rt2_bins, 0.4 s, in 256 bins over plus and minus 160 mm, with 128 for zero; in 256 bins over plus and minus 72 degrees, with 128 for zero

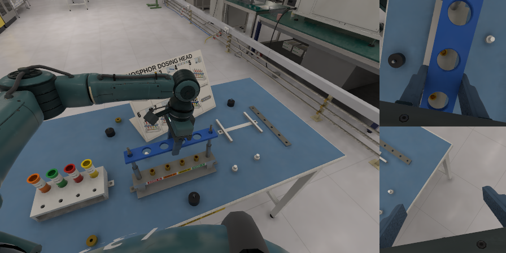R 433 -399 365, 49 -9 -87, -17 -99 0, 110. L 441 156 178, -12 17 -98, 82 57 0, 42. Base. Head 14 45. Camera 109 20 610, 69 17 -70, 24 -97 0

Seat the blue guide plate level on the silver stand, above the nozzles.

0 128 128 128 128 128 128 0 128 128 104 128 128 128 181 128 128 128 128 128
